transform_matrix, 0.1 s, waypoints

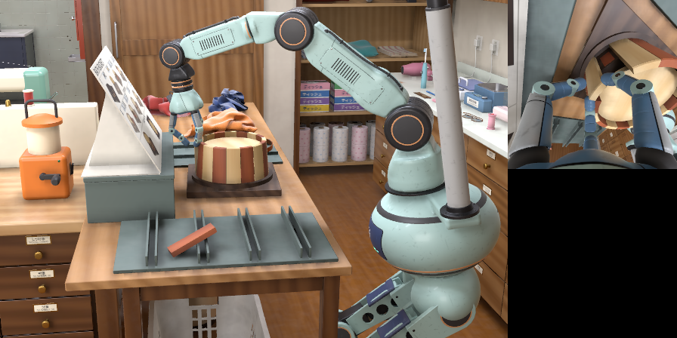R 531 -178 130, -16 0 -99, -98 -7 16, 30, tips 0 -19 143, 24 9 145, -23 8 145. Base. Camera 375 1690 633, -1 -95 -30, -100 1 0
matrix: 0.066 -0.985 -0.161 0.531 -0.998 -0.066 -0.005 -0.178 -0.006 0.161 -0.987 0.130; gripper: 0.030; thumb: 0.000 -0.019 0.143; index: 0.024 0.009 0.145; middle: -0.023 0.008 0.145
base: 0.000 0.000 0.000

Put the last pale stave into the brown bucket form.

gripper: 0.057; thumb: 0.000 -0.035 0.147; index: 0.031 0.019 0.147; middle: -0.033 0.019 0.147
base: -0.001 0.000 0.000
